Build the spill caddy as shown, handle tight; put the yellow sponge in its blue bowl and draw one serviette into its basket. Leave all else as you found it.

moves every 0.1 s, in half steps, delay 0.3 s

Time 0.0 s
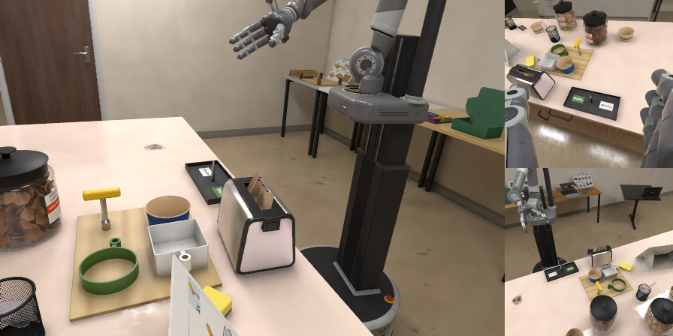C522 R500514564440550438437518576152t500408676i530590678m500590678r470590678e625431585

hold
E491502
E467508
E434517
E401525
E378531
E369533
E375532
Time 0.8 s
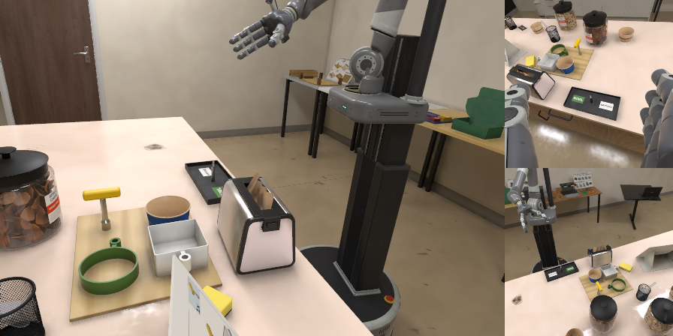C522 R500514564440550438437518576152t500408676i530590678m500590678r470590678e625431585

E397526
E430518
hold
hold
hold
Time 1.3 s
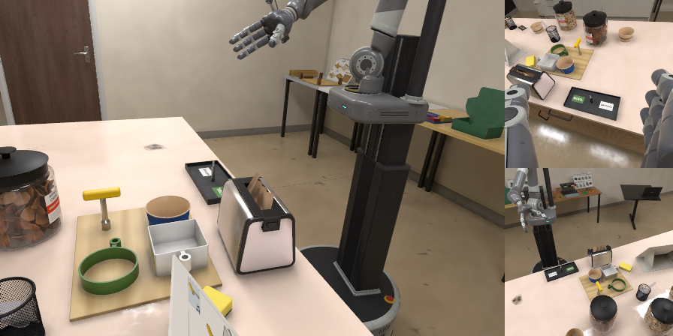C522 R500514564440550438437518576152t500408676i530590678m500590678r470590678e625431585

hold
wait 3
B500500503
B500500510
B500500520
B500500530
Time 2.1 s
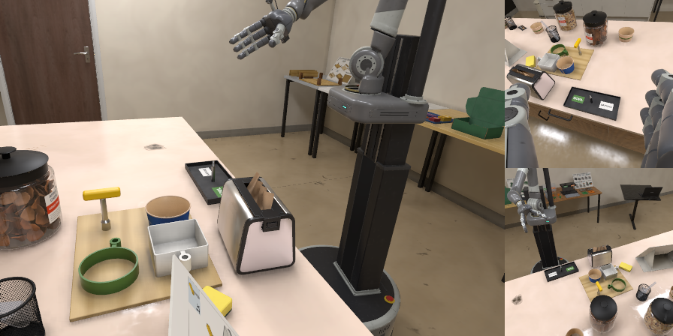C522 R500514564440550438437518576152t500408676i530590678m500590678r470590678e625431585

R501500497 B500500539
B500500548
B500500556
B500500562
B500500567
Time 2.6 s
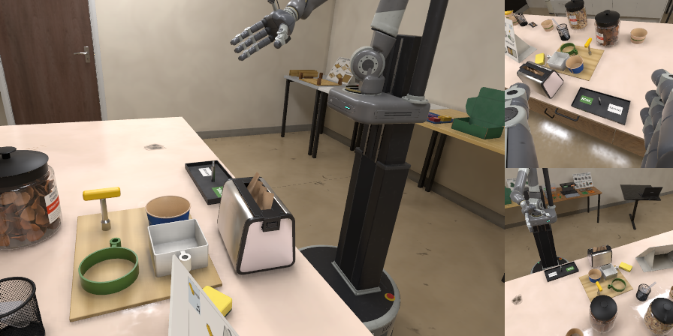C522 R503514553446550433431518570152t500408676i530590678m500590678r470590678e626431585

B500500573
B500500576
R502500500 B500500578
B500500579
B500500580
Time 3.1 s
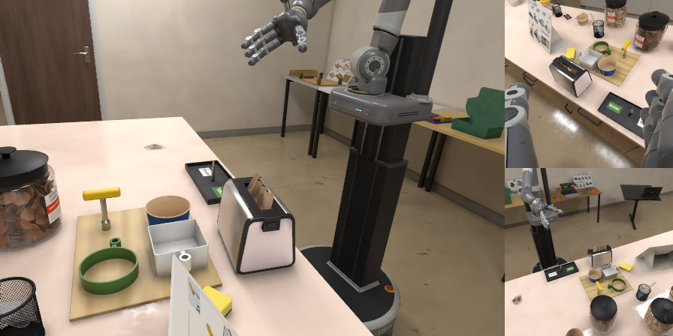C522 R517514526463550422416518551152t500408676i530590678m500590678r470590678e628431587

B500500578
B500500574
B500500571
B500500566
B500500559
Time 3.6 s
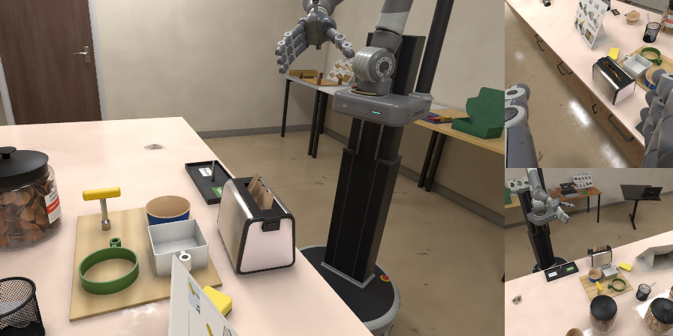C522 R542514498488550414405518524152t500408676i530590678m500590678r470590678e630431589

B500500552
B500500544
R498500499 B500500535
B500500526
R497500501 B500500516
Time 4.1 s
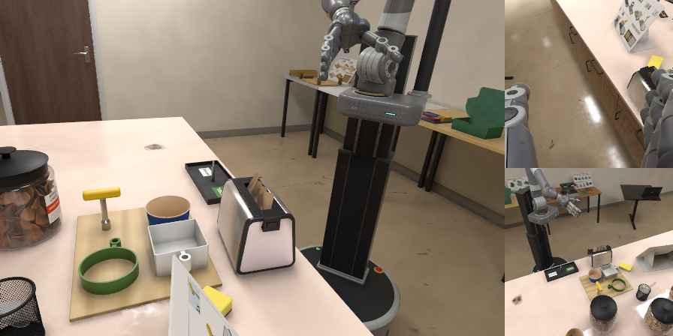C522 R567514482509550414402518500152t500408676i530590678m500590678r470590678e631431592

hold
B506500501
B516500499
B528500499
R496502494 B538500500
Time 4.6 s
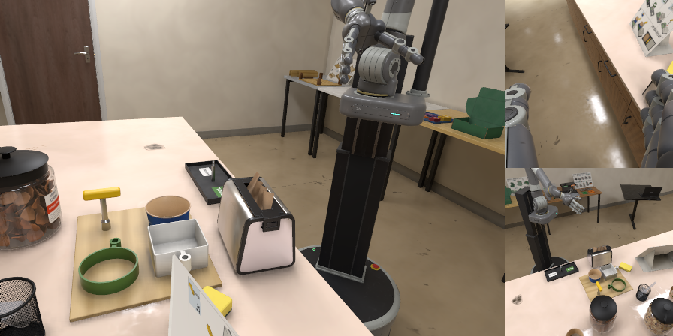C522 R577514478516550415402518492152t500408676i530590678m500590678r470590678e631431593

B547500500
B554500500
B559500500
B563500500
B565500500
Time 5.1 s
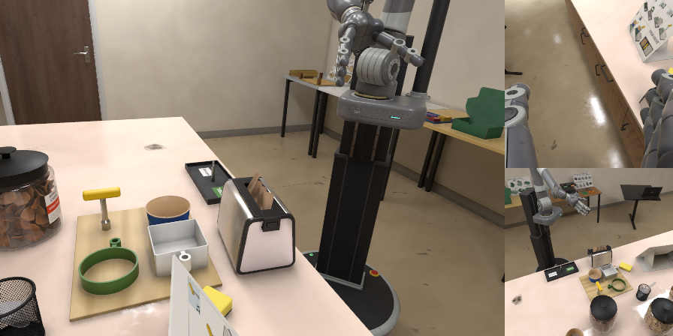C522 R570514463516550415402518492152t500408676i530590678m500590678r470590678e624431577

B565500500
B562500500
B558500500
B551500500
B542500500
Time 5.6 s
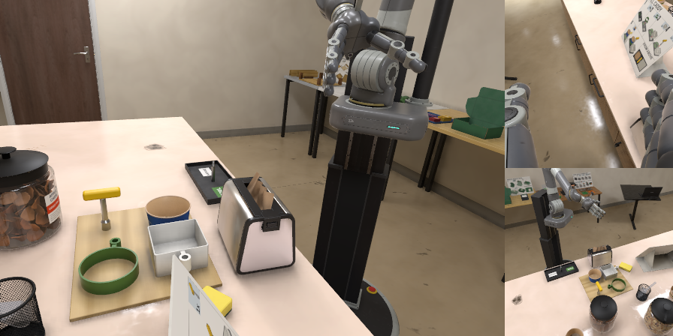C522 R556514431517550415402518492152t500408676i530590678m500590678r470590678e611431546

B532500500
B522500500
B511500500
B503500494
B499500478
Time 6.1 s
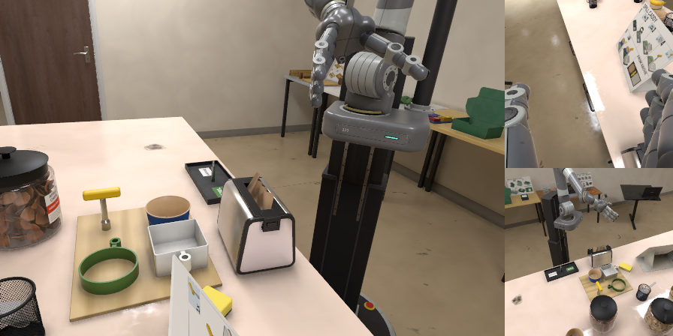C522 R546514407517550415402518492152t500408676i530590678m500590678r470590678e600431522

B499500460
R496500498 B500500448
B500500443
R497500501 B500500446
B500500458
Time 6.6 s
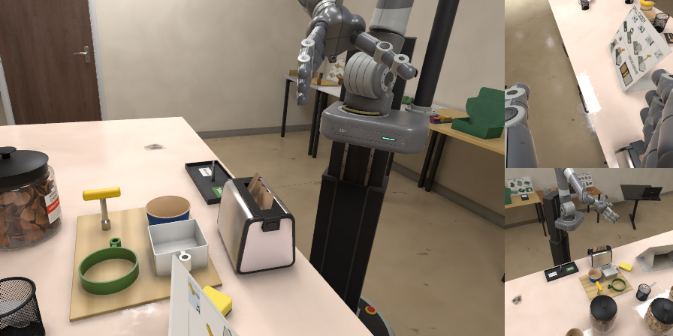C522 R538514408511550414402518498152t500408676i530590678m500590678r470590678e599431519

R502500500 B500500475
hold
R503500496
R502500498
R500500500
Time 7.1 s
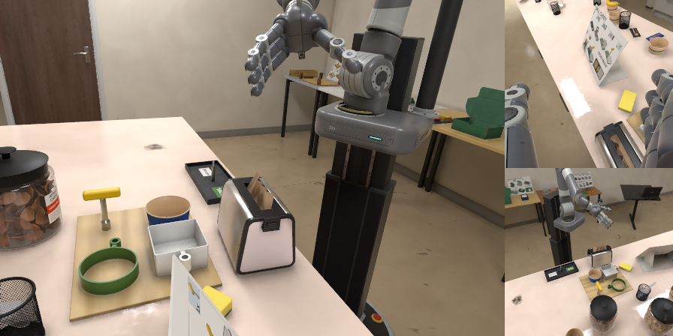C522 R519514418497550414403518515152t500408676i530590678m500590678r470590678e598431517

hold
hold
R488510498504498503500t500507500i500493500m500493500r500493500
R472522495507496507500t500512500i500488500m500488500r500488500
R457534492517492515500t500511500i500489500m500489500r500489500
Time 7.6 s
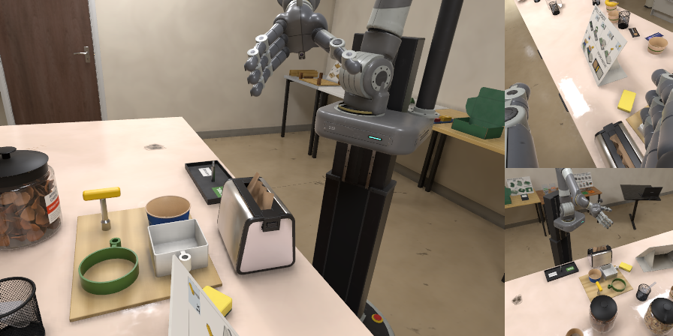C522 R519514418496550414403518515152t500408676i530590678m500590678r470590678e598431517

R447540490528488526500t500504500i500501500m500501500r500501500
R447540488533482533500t500506502i500498501m500498501r500498501
R450540486536476537500t500500499i500497499m500497499r500497499
R449540488535472539500t500501499i500497499m500497499r500497499
R447540488533470539500t500500499i500502499m500502499r500502499
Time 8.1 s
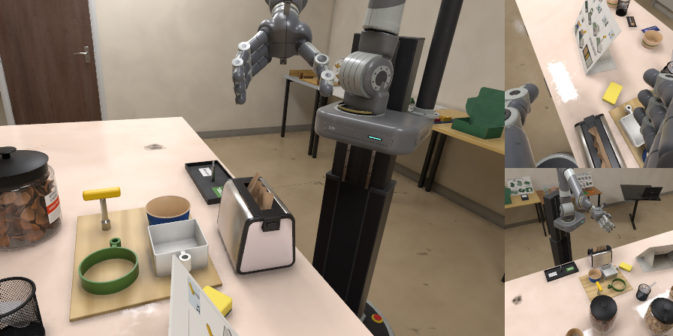C522 R509522417495563422400502508139t500419677i530581679m500581679r470581679e589429513

R445542488531466538500t500508501i500497501m500497501r500497501
R443544489530462536500t500501499i500498500m500498500r500498500
R443548487526460533500t500504501i500496501m500496501r500496501
R441548487524458533500t500497499i500501499m500501499r500501499
R439548489522456533500i500501499m500501499r500501499
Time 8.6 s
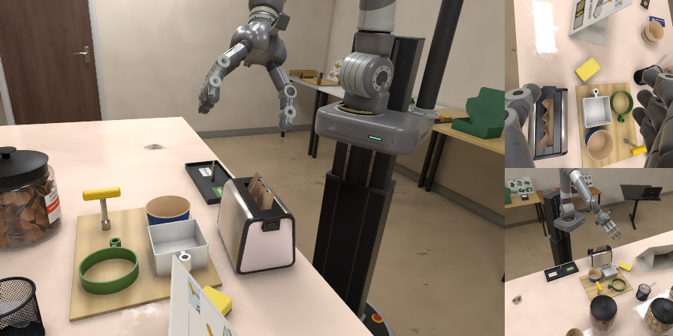C522 R494534414489581443409470473130t500424677i530577679m500577679r470577679e573429504

R439550489521456530500t500498499
R437552488521454528500
R437552488521452526500
R437552490520452524500
R439550491520450522500
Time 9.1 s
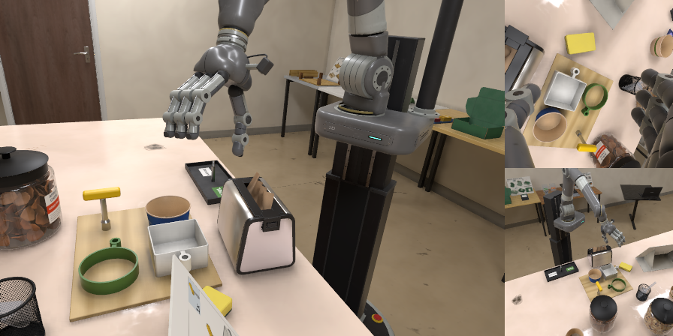C522 R477548411485589457440457432131t500422676i530576678m500576678r470576678e555433494

R437550488521450520500
R437552488521450518500
R437552488519448516500
R437550488520448512500
R437550488523448508500
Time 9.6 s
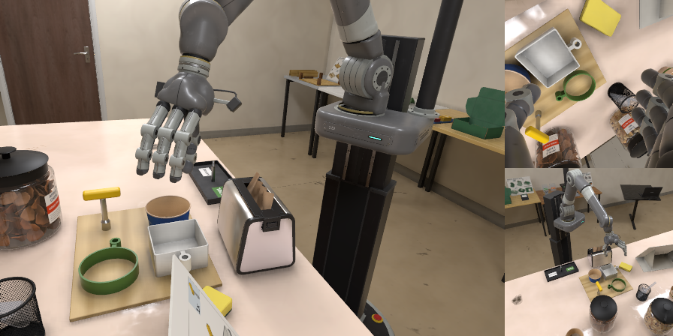C522 R460563408485594468489467406131t500422676i530576678m500576678r470576678e536443485

R437552486523448506500
R439554487524448501500
R443554487525452497500
R447560488523458494500
R455566490522464494500
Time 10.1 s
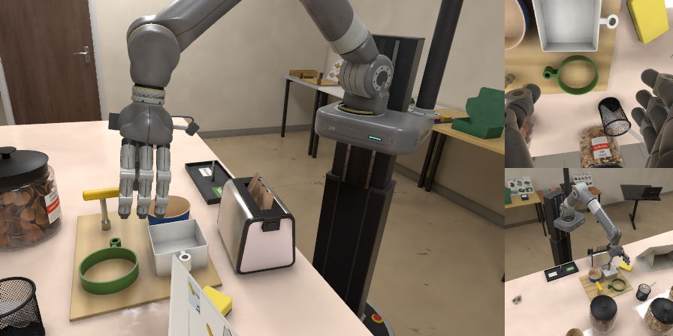C522 R443577405491598483540488409131t500422676i530576678m500576678r470576678e517460475

R469564494515478497500
R485554495506492499500
R494536499
R498522500
hold
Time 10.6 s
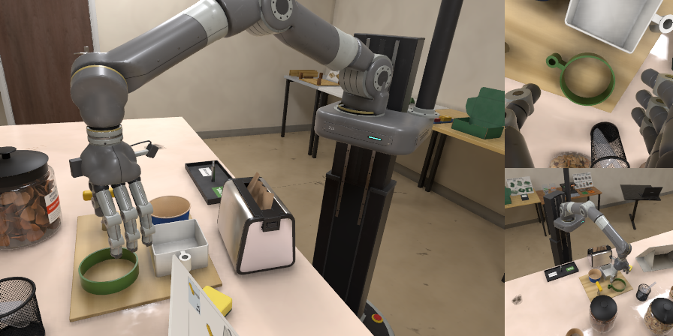C522 R431594403500600500567500426131t500422676i530576678m500576678r470576678e503489462

R500502500
hold
hold
R491516492500498500500
R485532485500496498500
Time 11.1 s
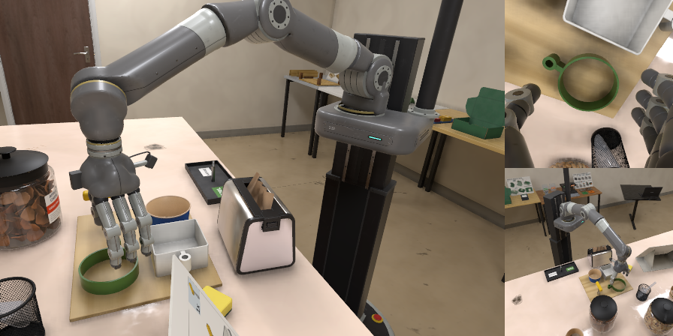C522 R431598403500600500567500426131t500422676i530576678m500576678r470576678e502493461

R485544483
R490546488t500505500i500495500m500495500r500495500
R497548495t500513500i500487500m500487500r500487500
R498548500i500487500m500487500r500487500
R498540500i500487500m500487500r500487500
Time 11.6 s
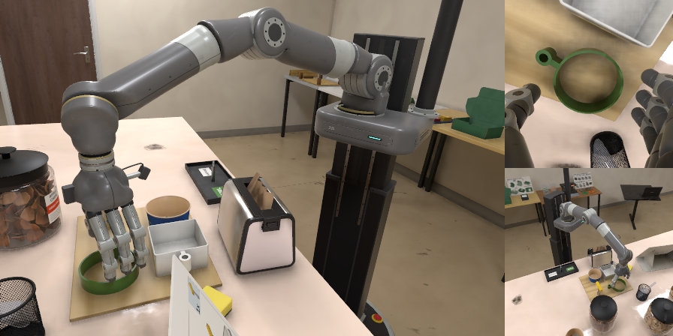C522 R428605400501600500568500427130t500422676i530576678m500576678r470576678e500502459

R500530500t500500501i500487500m500499500r500487500
Rt500501502i500498501m500494501r500498501
R500508500t500512502i500497501m500490501r500497501
Rt500522501i500496501m500487501r500495501
Rt500520501i500493500m500488501r500493500
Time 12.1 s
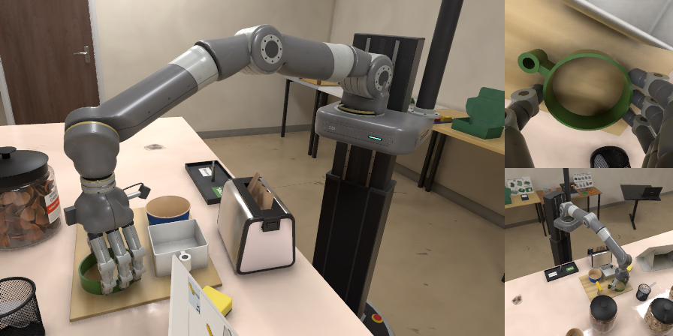C522 R428615400501600500568500427113t500429676i530557678m500565677r470558678e499510457

Rt500525499i500487499m500481500r500486499
Ri500486499m500480500
hold
Ri500488500
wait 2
R500486500
R500466502500500502500
R504438509497498506500
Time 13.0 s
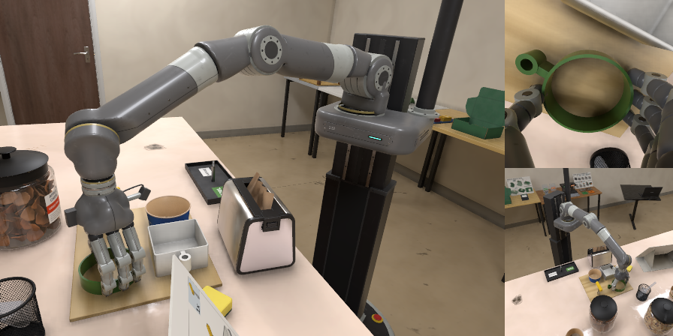C522 R428616400501600500568500427109t500432676i530556678m500564677r470557678e499511457

R509420518494498509500
R513418527491498515500
R518430532489498516500
R522436535486496518500
R526440548488496518500
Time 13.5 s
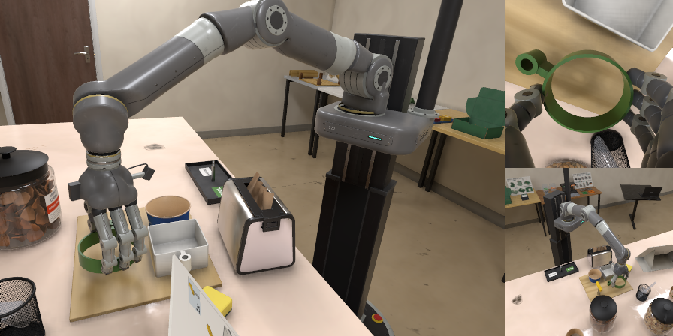C522 R428602403495600497569501428109t500432676i530556678m500564677r470557678e501496461

R534442569491496517500
R543450587493496515500
R550462601498494512500
R555478608502494509500
R554490612505494505500
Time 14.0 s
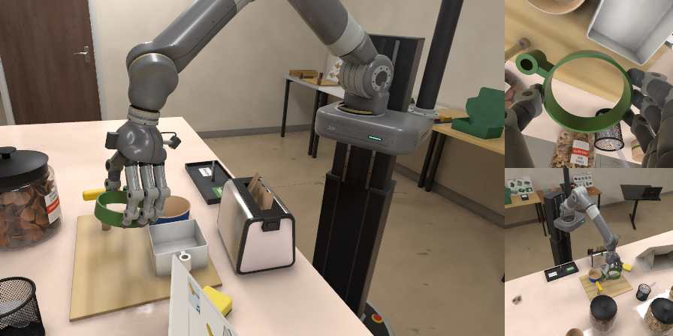C522 R435585417477596486571506430109t500432676i530556678m500564677r470557678e512465476

R554496614506496501500
R552498612509496498500
R554500612509494496500
R554500612511494494500
R552500614512496490500
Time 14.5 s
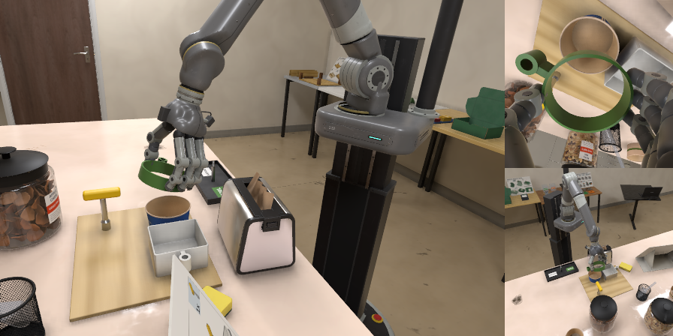C522 R450580446471595486574513434109t500432676i530556678m500564677r470557678e527446493

R550500613513496484500
R550502611512494480500
R550502611511494476500
R547508609511496474500
R541522593509496475500
